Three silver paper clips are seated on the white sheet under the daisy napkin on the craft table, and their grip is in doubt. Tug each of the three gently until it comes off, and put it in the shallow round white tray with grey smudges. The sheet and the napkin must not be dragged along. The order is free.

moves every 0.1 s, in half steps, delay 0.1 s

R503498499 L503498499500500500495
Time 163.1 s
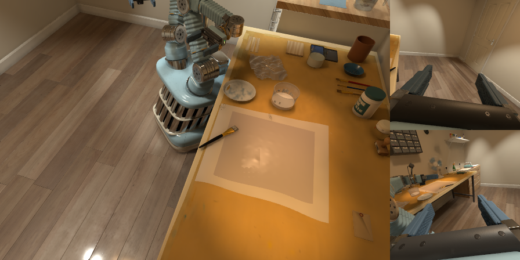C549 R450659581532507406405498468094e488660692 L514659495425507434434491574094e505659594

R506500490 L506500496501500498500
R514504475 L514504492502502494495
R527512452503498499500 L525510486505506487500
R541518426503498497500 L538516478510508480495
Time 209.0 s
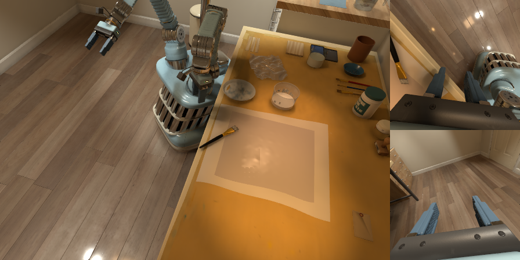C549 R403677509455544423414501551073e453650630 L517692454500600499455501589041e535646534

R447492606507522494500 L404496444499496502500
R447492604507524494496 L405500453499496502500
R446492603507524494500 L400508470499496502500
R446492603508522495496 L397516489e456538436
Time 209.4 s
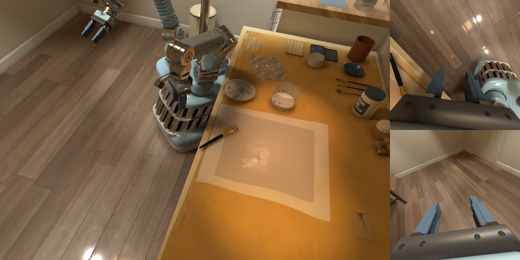C549 R391676532444550434424502565064e456648645 L495692443499600499452500588041e541660503

R444490607508522495500 L396524509e448518469
R448492602507522494500 L396528525e449506487
R454492594506520496500 L395532535499500502500e450504496
R459492579506516496500 L395534539e443498504
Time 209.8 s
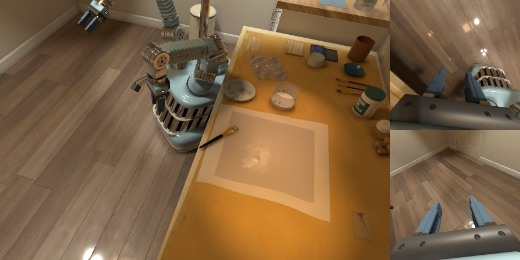C549 R382675550438554444434501575060e458648652 L477697445499600499452500588041e533662499

R472494558505512498500 L401534539e433492519
R481496538503508499500 L402532538e425488529
R490496520 L408534538e423488535
R496496509500502500500 L413540537e424492535
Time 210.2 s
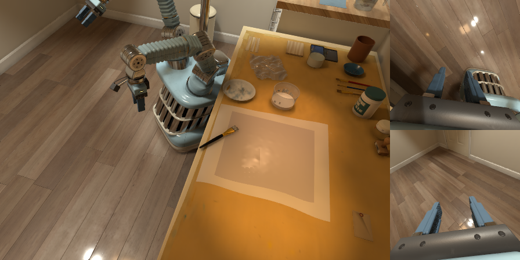C549 R376674561435557450439500579060e460648656 L456705452499600500452500587041e520661502

L426552538e437494536
L441566537e448494536
L460580536e464492533
L476592536e474492529
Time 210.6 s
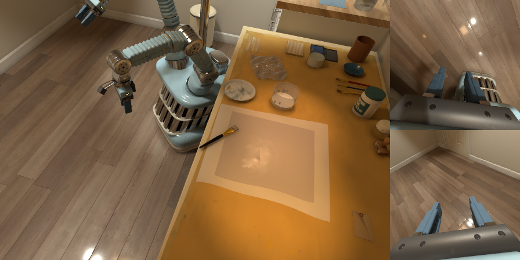C549 R376674561434557450440500580060e460648656 L442717460499600499452500588041e507660509

L486602537e478496524
L490606537e475500520
L490606537e470504516
L491602535e465508512
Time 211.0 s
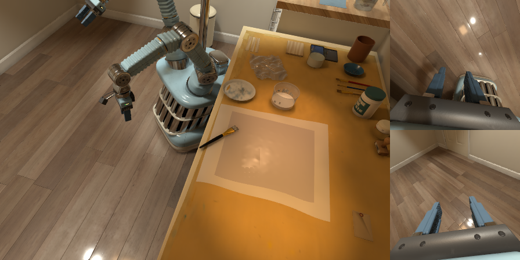C549 R376674561434557450440500580060e460648656 L439738467499600499452500587041e502659514

L492590531e467510509
L494576528e470512506
L495554519e475510503
L497534514
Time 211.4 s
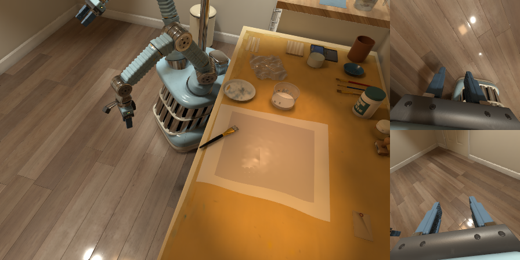C549 R376674561434557450440500580060e460648656 L437757473499600499451500587041e494661516

L500514506
L501504503
hold
hold
hold
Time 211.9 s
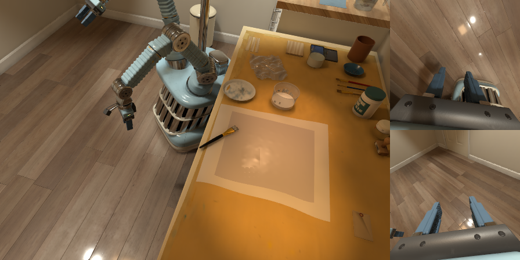C549 R376674561434557450440500580060e460648656 L437760474499600499452500587041e493661516

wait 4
L502508501
L503522503e486508503
L506542507500502500500e472512511
L508560507e460518515
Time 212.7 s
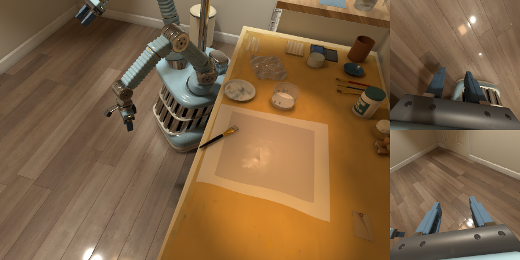C549 R376674561434557450440500580060e460648656 L437763474499600499452500588041e492662516

L512582509500504500500e447528514
L513598511500504500500e441538509
L515606512500504500500e446544496
L517608513500506500500
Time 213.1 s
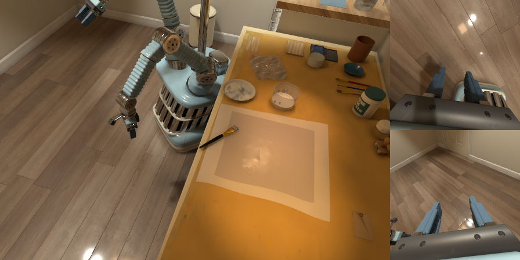C549 R376674561434557450440500580060e460648656 L439781476499600499454500589041e483667519

L519610512499510502500
L521610512499514502500
L523606513499516502500
L525608514500520500500
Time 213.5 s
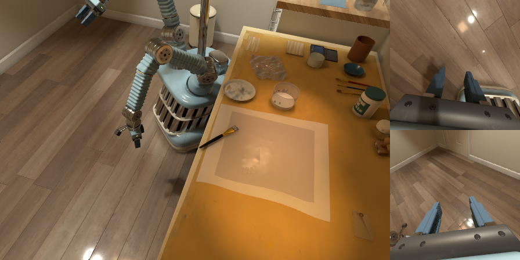C549 R376674561434557450440500580060e460648656 L443804478499600499461500592041e475677514

L528606515500524500500
L528606515499526502500
L529606513499526502500
L529606513499526502500
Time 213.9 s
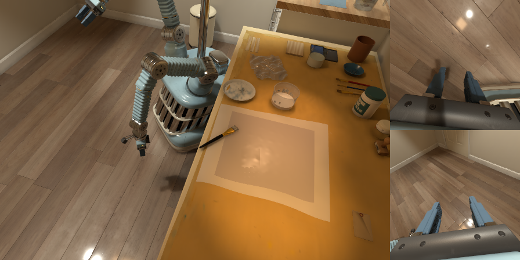C549 R376674561434557450440500580060e460648656 L448826481499600500477500597041e470691506

L534602513499526502500
L541596511499526502500
L553586507500524500500
L567576504500524500500
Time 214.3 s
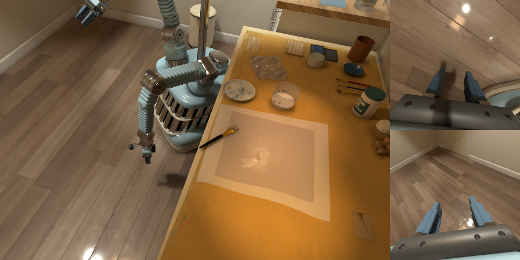C549 R376674561434557450440500580060e460648656 L455847483498600500495500600041e469708497

L584562500500522500500
L594554500499520502500
L602548496499520502500
L602546496500520500500e554550454
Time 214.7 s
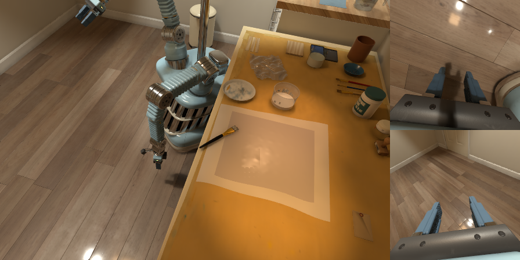C549 R376674561434557450440500580060e460648656 L472860483498600500510500600041e476720487

L605544495500520500500e554548459
L606544498500520500500
L606542502500520500500
L607542507500520500500
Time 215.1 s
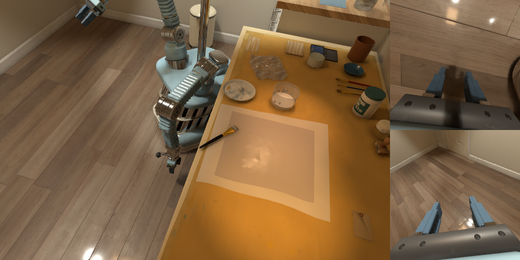C549 R376674561434557450440500580060e460648656 L493870483498600500524500597041e487730479

L606536515500518500500
L607534522500516500500
L604532529500516500500
L606532532500516500500e553554490
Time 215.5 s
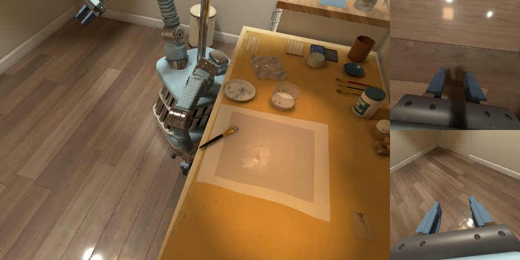C549 R376674561434557450440500580060e460648656 L515878486498600501536500593041e500740473

L600528534500514500500
L592526533500510500500
L578520530498508499500
L560516523498506499500
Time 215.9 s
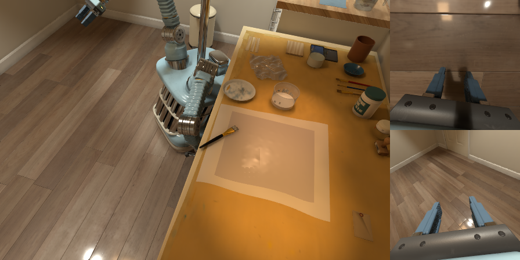C549 R376674561434557450440500580060e460648656 L534884493498600501544500590041e512750471

L540510518
L524504509
L511500504
hold
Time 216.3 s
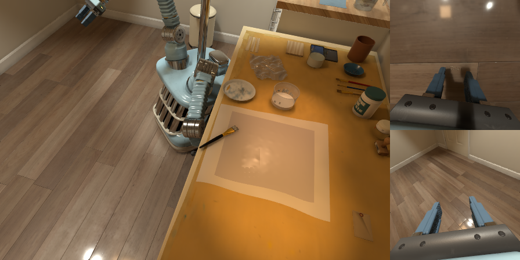C549 R376674561434557450440500580060e460648656 L541887496499600501546500589041e518755471

hold
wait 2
L500508500e493512506
L499520502499502502500
L497534501497504501500
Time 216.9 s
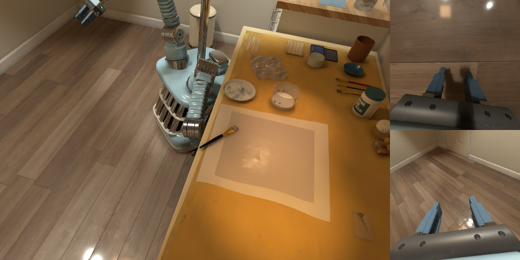C549 R376674561434557450440500580060e460648656 L542889496498600501547500588041e518758472

L497540503497504501500
L497534501497502501500
L502522501
L502512501
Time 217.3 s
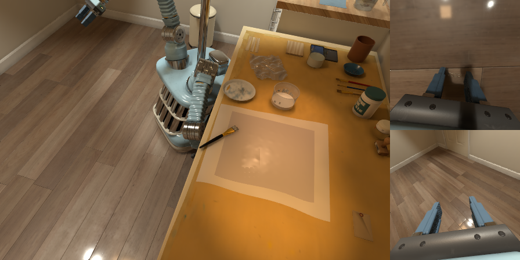C549 R376674561434557450440500580060e460648656 L541896496498600499548502588041e519764475

L500506500
hold
hold
L500502500
hold
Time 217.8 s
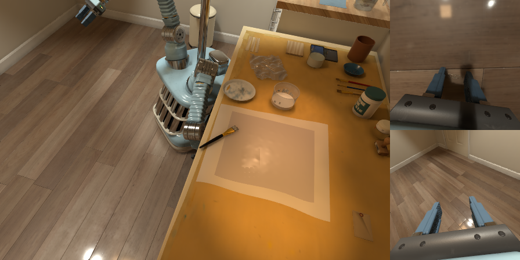C549 R376674561434557450440500580060e460648656 L542897496498600499548501588041e519765475

hold
L500500500
L500498500497502501497
hold
L501498498499500502497
hold
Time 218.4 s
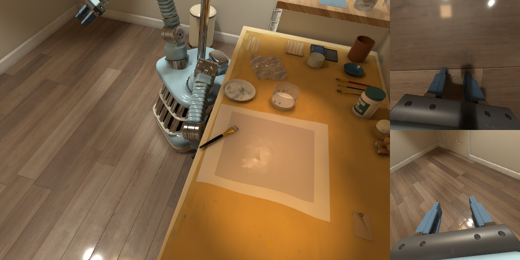C549 R376674561434557450440500580060e460648656 L542897496498600499549502587035e518765475

L501498498500500500497
hold
L500498500498500499497
hold
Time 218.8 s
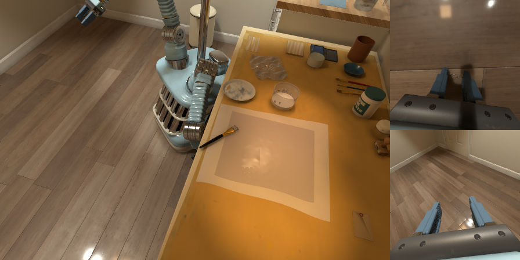C549 R376674561434557450440500580060e460648656 L542897496498600499548502588032e519765475

hold
L500498500499500502496
L500498500499500502509
hold
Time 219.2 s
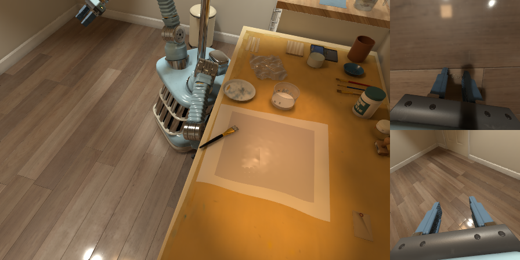C549 R376674561434557450440500580060e460648656 L542897496497600499548502588032e519765475

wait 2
L500494500500500500509
L496490500
L486482497500498500500
L473476492500494500500
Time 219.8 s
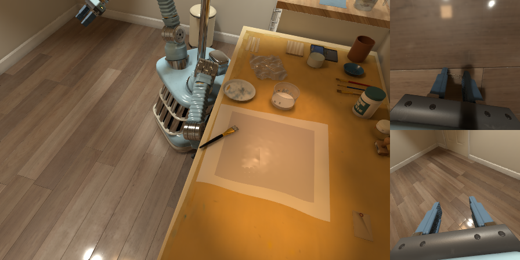C549 R376674561434557450440500580060e460648656 L541896496497600499548502588032e519764475

L451470483500488500500e464466493
L426468476500484500500e450460496
L404468470500478500500e441454499
L394468468500476500500e439452502
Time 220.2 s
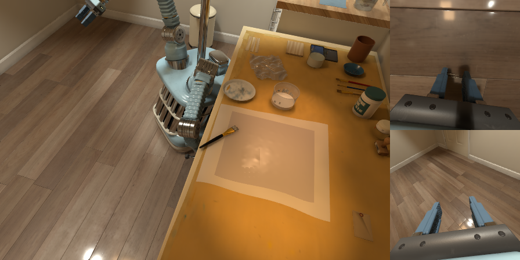C549 R376674561434557450440500580060e460648656 L530891492498600499540502592032e512758474

L387468465500474500500e438450506
L385466465500474500500e438450511
L386466467500474500500e439452515
L389466471500474500500e436456521
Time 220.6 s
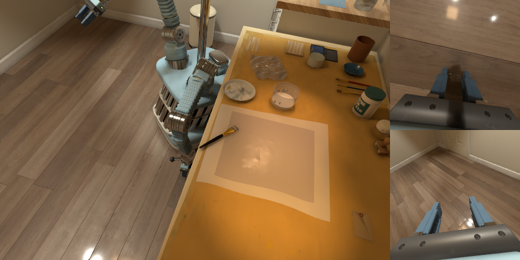C549 R376674561434557450440500580060e460648656 L505884485498600498521502598032e497746475

L386462474499472502500e434458526
L387460476500472500500
L387458476500474500500
L387460476500474500500
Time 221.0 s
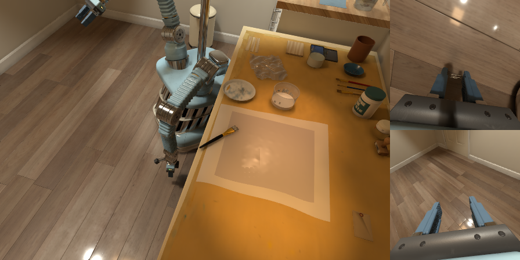C549 R376674561434557450440500580060e460648656 L485878480498600498504502600032e487740479

L398462480499476502500
L415468482500478500500
L439476487500484500500
L458484492500490500500
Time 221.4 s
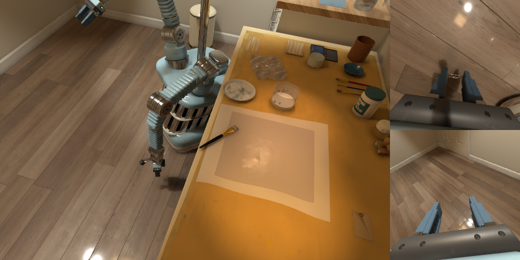C549 R376674561434557450440500580060e460648656 L466871476499600498487502599032e476733487

L482490495
L494494498
hold
hold
hold
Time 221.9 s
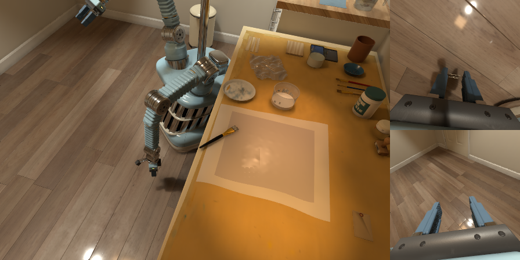C549 R376674561434557450440500580060e460648656 L462870475499600498485502599032e473732489

L499486497498498499500
L497470497
L493446491500496500500
L490426488500494500500
L487406484500492500500
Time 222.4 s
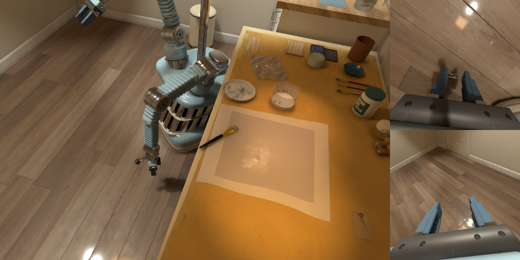C549 R376674561434557450440500580060e460648656 L461865475499600497483502599032e472727490

L485394484500492500500
L484384479500492500500
L484384481500490500500
L484384481501490498500e513410527
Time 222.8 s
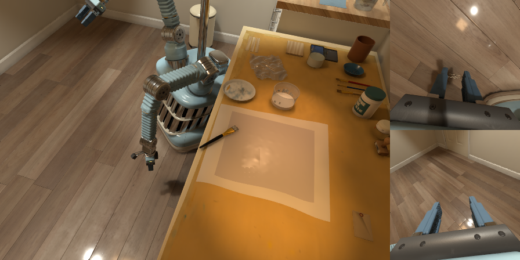C549 R376674561434557450440500580060e460648656 L458842470498600497477503597032e474704494

L484386481501492498500e516416530
L484384479501492498500e518420532
L486384480500492500500e518424537
L491384484500492500500
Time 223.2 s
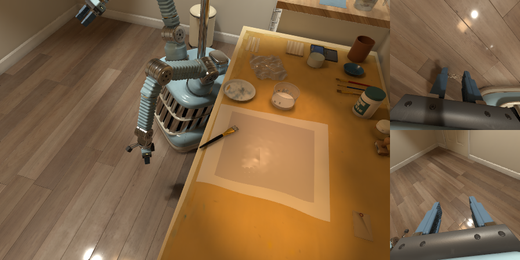C549 R376674561434557450440500580060e460648656 L455822467499600497472503596032e477691499

L495384485
L501382487501496498500
L505382487
L509382488
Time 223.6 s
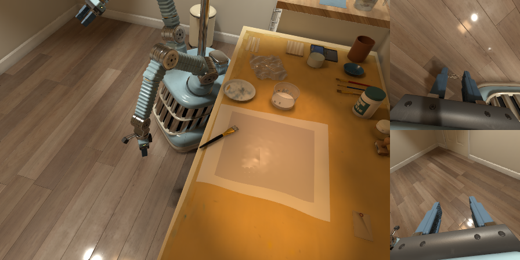C549 R376674561434557450440500580060e460648656 L454799464499600497468502595032e482676506

L509382488
L511380489
L511380489e553454523
L511382489
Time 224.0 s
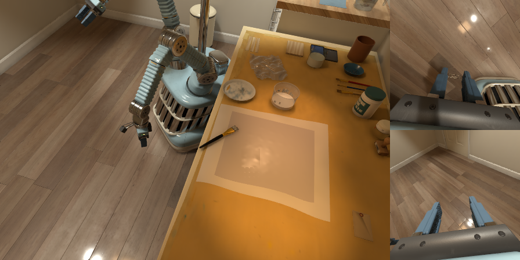C549 R376674561434557450440500580060e460648656 L455776462499600497467502595032e491664513

L509382488
L508382490
L510380491
L511380489
